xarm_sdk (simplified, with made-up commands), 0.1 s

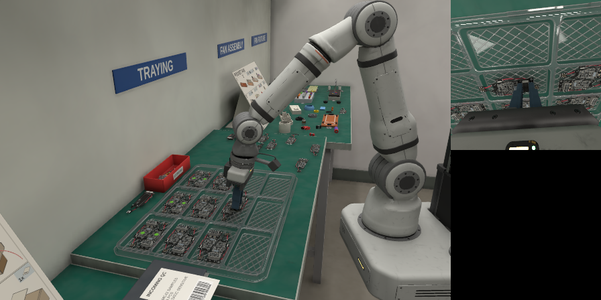R 492 8 924, 14 -5 -99, 30 96 0, 12. Base. Camera 490 873 1410, 3 -93 -35, -100 -2 -3
arm.set_servo_cartesian([492.1, 7.7, 923.8, -179.8, 8.7, 162.9])
arm.set_gripper_position(91)
base.move(0.0, 0.0, 0.0)

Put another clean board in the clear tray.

arm.set_servo_cartesian([494.3, 25.0, 923.6, -179.9, 8.6, 162.6])
arm.set_gripper_position(68)
